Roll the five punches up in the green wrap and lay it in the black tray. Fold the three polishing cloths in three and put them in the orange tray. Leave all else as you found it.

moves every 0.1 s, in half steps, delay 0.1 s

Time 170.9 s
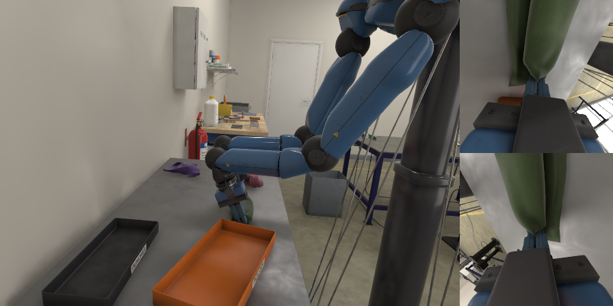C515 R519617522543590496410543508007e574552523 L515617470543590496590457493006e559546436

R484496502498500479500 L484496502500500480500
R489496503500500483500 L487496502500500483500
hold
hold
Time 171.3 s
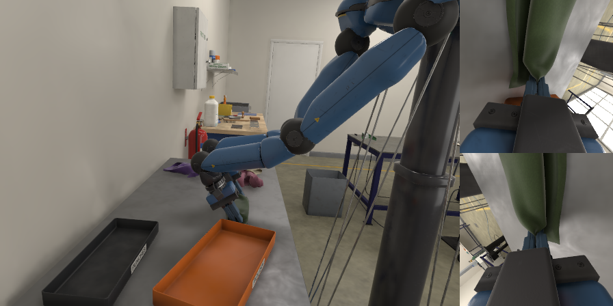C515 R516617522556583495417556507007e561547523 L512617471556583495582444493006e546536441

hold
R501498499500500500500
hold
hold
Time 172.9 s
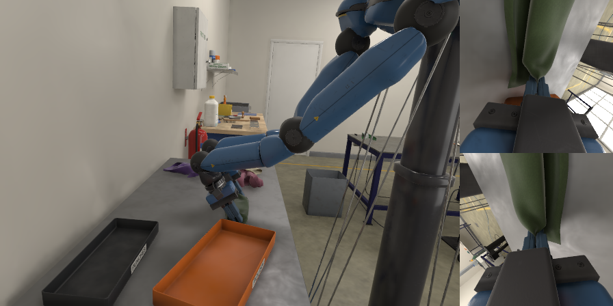C515 R516617522556583495417556507007e560546523 L512617471556583495583444493006e545536441

hold
hold
hold
hold
hold
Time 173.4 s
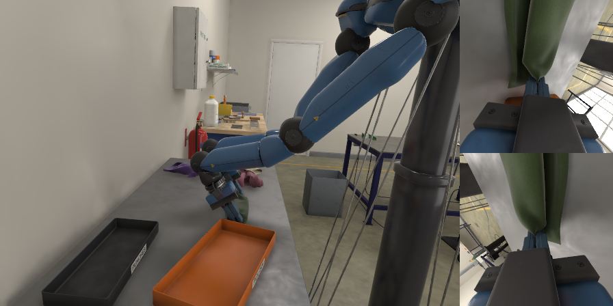C515 R516617522556583495417556507007e560546523 L512617471556583495583444493006e545536441

hold
hold
hold
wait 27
R499496501500500503500 L500498497500500503500
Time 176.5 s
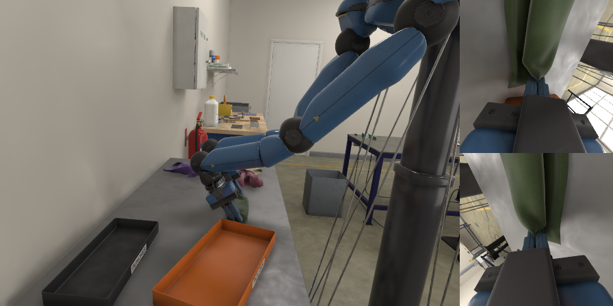C515 R516617522556583495417556507007e560546523 L512617471556583495583444493006e545536441

R497496506500500506512 L500498494500500506513
R499496504500500506500
hold
L500498500500500500500
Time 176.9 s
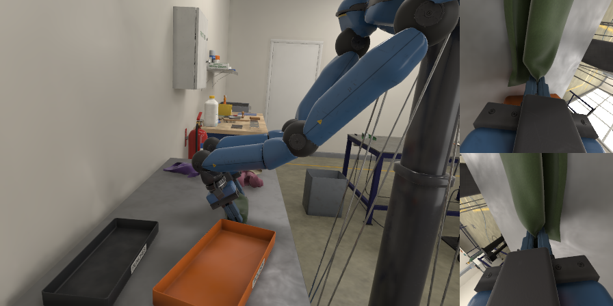C515 R516616523553585495416553507018e562547524 L512617470553584495584446493007e547538440

hold
L500500500
hold
hold
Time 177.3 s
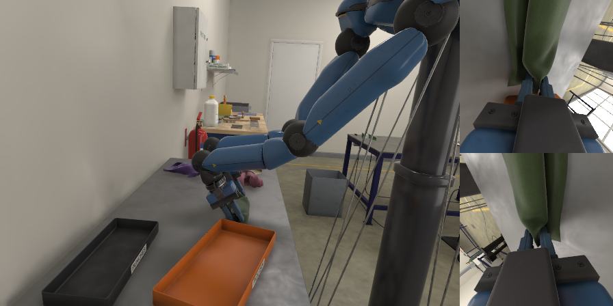C515 R516616523553585495416553507019e562547524 L512617470553584496584446493019e547538440

hold
hold
hold
hold
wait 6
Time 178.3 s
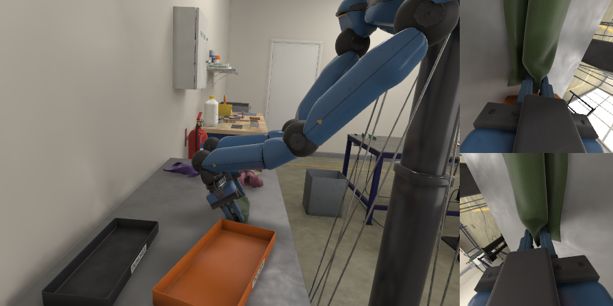C515 R516616523553585495416553507019e562547524 L512616470553584496584446493019e547538440

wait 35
R497494500500500506500 L496494499500500506500
R493488502500500511500 L492488500500500511500
R487480502502500518500 L489480500502500518500
R483474503503500523500 L484472499503500523500
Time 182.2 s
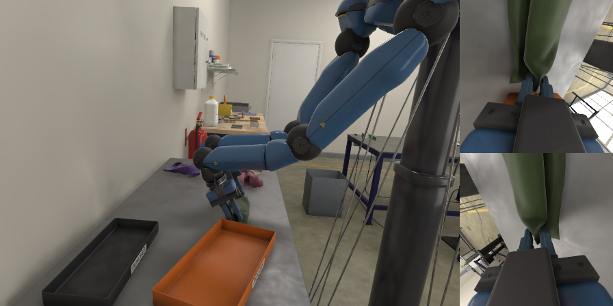C515 R514615523548588496413548507019e564548524 L510615470548587496587452493019e550540439

R486472503502500524500 L486472497503500525500
R489474503501500525540 L487474499502500527540
R493476502502500524540 L494478500501500525540
R497480500502500524540 L497480500500500523540
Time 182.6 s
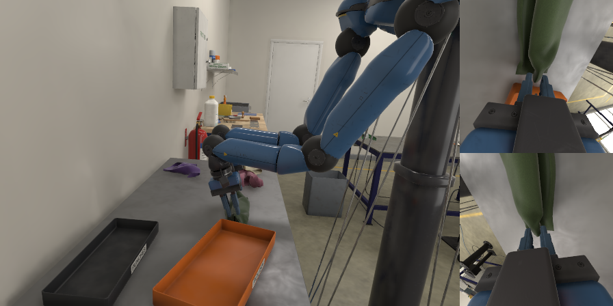C515 R511608524528596497405529508019e575552523 L507608470528596498596472492019e561548434

R500484500502500524540 L500484500502500521540
R503486500502500524540 L503484500502500524540
R506488500502500524540 L506488500502500524540
R508492500503500525540 L508492500503500525540
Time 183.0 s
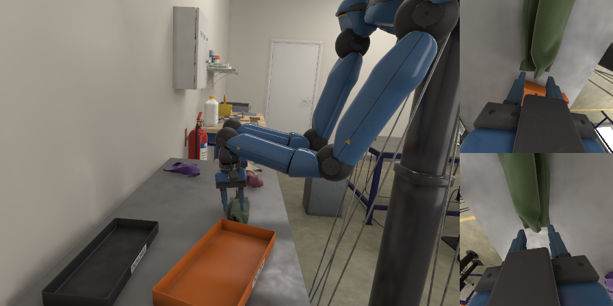C515 R511605523512599499401512508053e582555523 L507605470513599499599487492051e568551432

R513498498502500530534 L511498500502500530536
R516500498502500532500 L516500498501500534500
R520500497504500537500 L520500500504500537500
R521498495504500537500 L523500500504500537500
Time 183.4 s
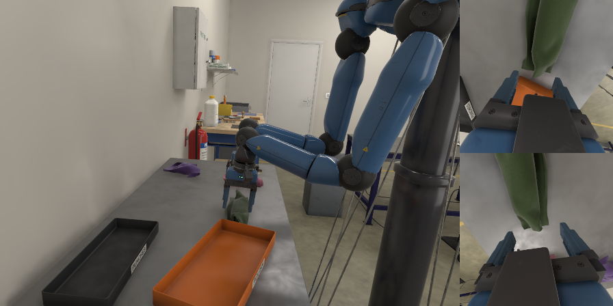C515 R515605523485599501401485508094e603557523 L511605470486599501599514492086e584556424

R520498497502500530500 L520500500502500530500
R513500498500500520500 L511498500500500520500
R503500500502500510500 L503500500502500510500
R499500501 L500502500
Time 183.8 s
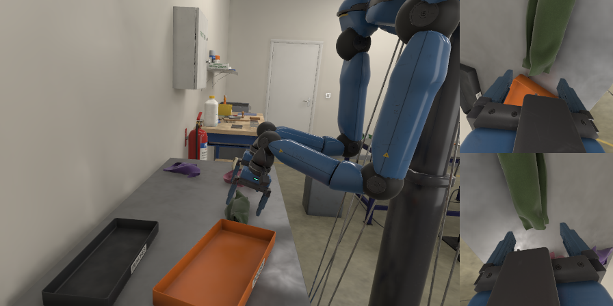C515 R518604523470595503405469508094e615557523 L514604470469595503595531492094e593557419

hold
hold
R501500499
hold
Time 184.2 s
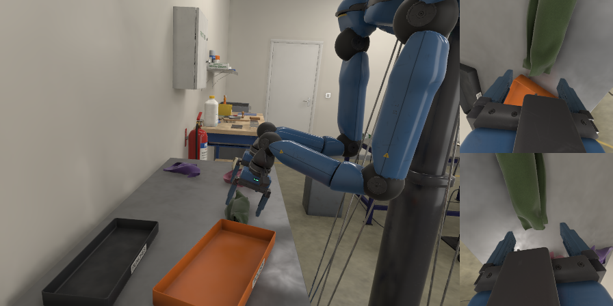C515 R518604523470595503405470508094e615557523 L513604470470595503595531492094e593557418

hold
L503498500
hold
hold
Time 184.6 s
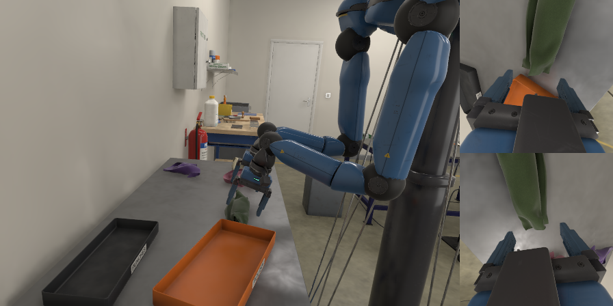C515 R518604523470595503405470508094e615557523 L514604470470595503595531492094e594557418

hold
R492500506499500496486 L505500518500500500460
R482500513497500489500 L509500537499500501460
R475500517498500482500 L512500551499500501460
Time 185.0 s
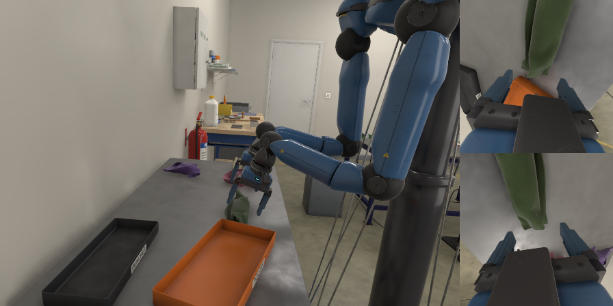C515 R517604523472596502404472508094e614557523 L515604472469595503595531492094e593557419

R471500519500500480500 L514502561
R473500516498500482500 L512504559501500499460
R479500510498500484500 L511506555501500499460
R483500509500500486500 L509510551500500500460
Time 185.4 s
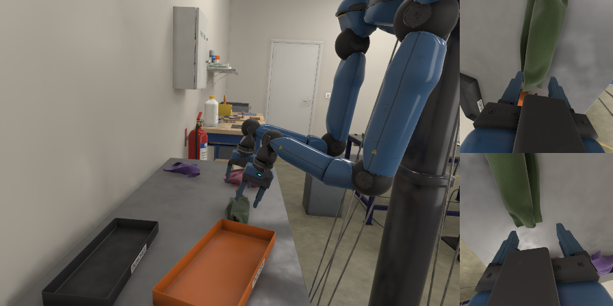C515 R511605527486599501401486508080e600557523 L517605485469595502595531492054e590557424

R486500509500500486500 L508512547500500500460
R487500507500500489500 L505514538500502500471
R490500504500500492500 L503514528
R493500502498500493500 L502514516
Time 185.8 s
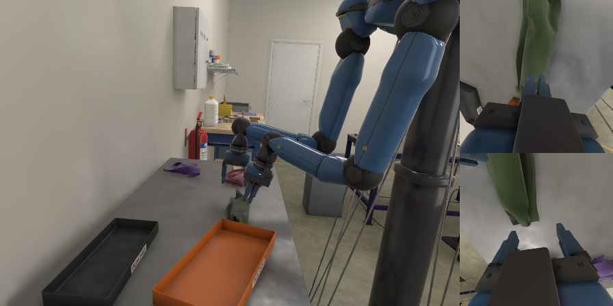C515 R507605529496600500400496508080e589556524 L519609494469595502595531491008e586555430

R494498500499500496500 L500514508
R494498500500500497500 L499514504
R497500500500500497500 L499512501
R497500500500500497500 L499510501
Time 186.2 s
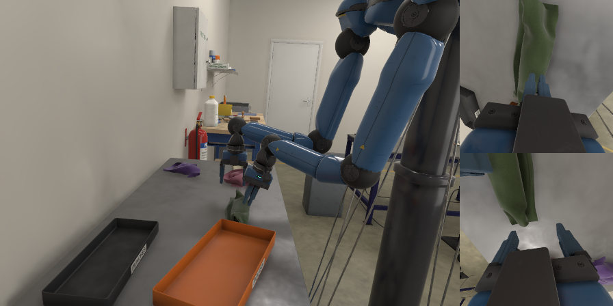C515 R506605529499600500400499508080e586556524 L519612496469595502595531492008e585555431

L499508501
hold
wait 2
L500500500
L500502500
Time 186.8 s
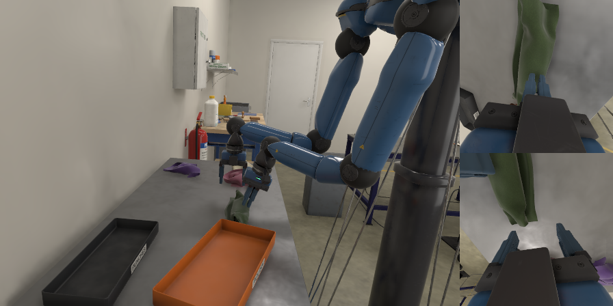C515 R506605529499600500400499508080e586555524 L518613496469595502595531491008e585555431

L499504499
L497506500
hold
L499504501
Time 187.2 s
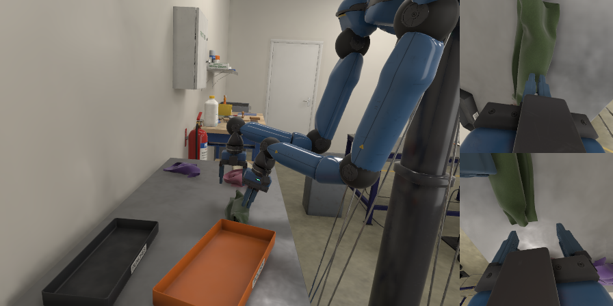C515 R506605529499600500400499508080e586555524 L518614496469595502595531491008e585555432

L500504500
L500504500
L499504499
hold
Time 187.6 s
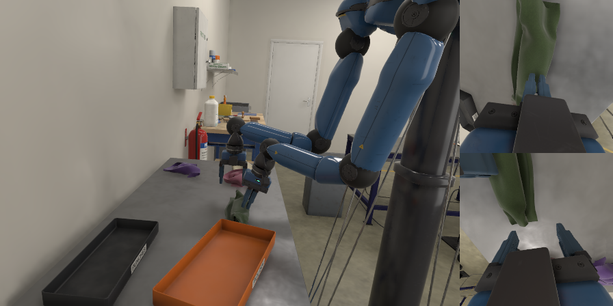C515 R506605529499600500400499508080e586555524 L518615496469595502595531491008e585555432

L500502500
hold
L500500500
hold
hold
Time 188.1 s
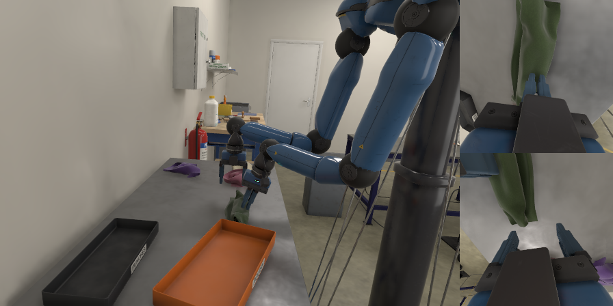C515 R506605529499600500400499508080e586555524 L518615496469595502595531492008e585555432

hold
L497502500
L497504500501500499500
L494504500
L494502500500500497500
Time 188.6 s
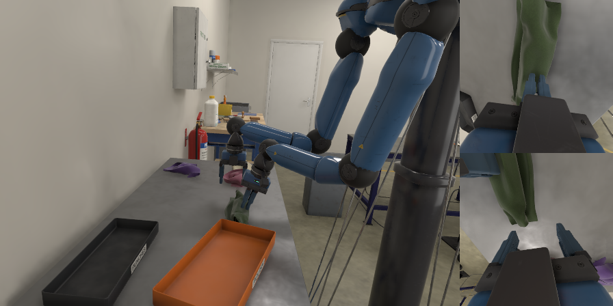C515 R506605529499600500400499508080e586555524 L517615496470595503595530492008e584555432

L493502502
L490502502500500497500
L489502500499500496500
L490502499499498496500
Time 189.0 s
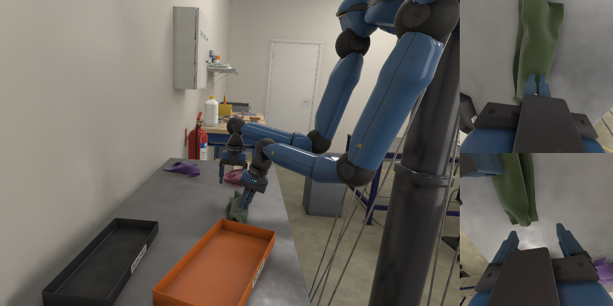C515 R506605529499600500400499508080e586555524 L516615496472596503596528492009e583554433

L489502500500498494497
L487502502500500494500
L487500502500500494500
L486500500500500494500
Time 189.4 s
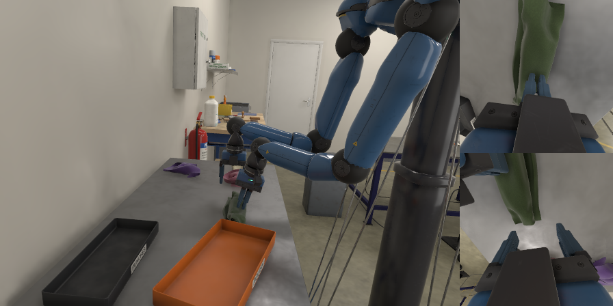C515 R506605529499600500400499508080e586555524 L514615497476597502597524492009e580553435

L484500499500500494500
L486502500500500494508
L487502502500500494500
L486502500500500494500
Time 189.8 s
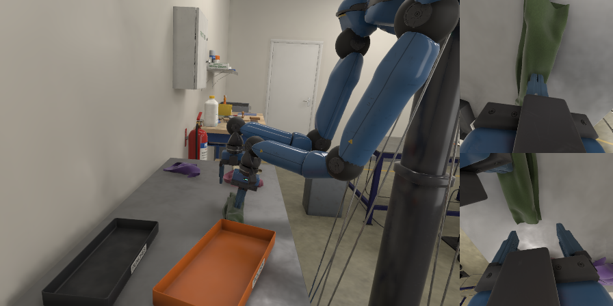C515 R506605529499600500400499508080e586555524 L511615497480598502598520492001e577552437

L484502502500500494500
L484502502500500494500
L484502502500500494500
L486502500500500494500
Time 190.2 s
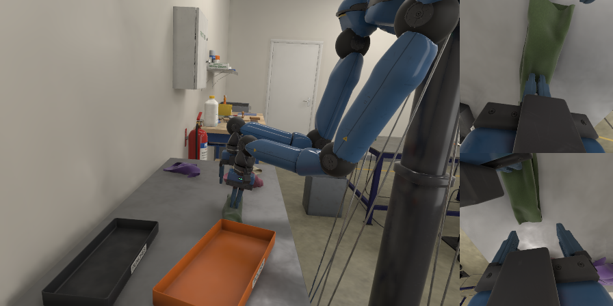C515 R506605529499600500400499508080e586555524 L507615497485599502599515492008e573550440

L486502500498500493500
L486502500498500493500
L487500502500500494500
L489500500500500494500
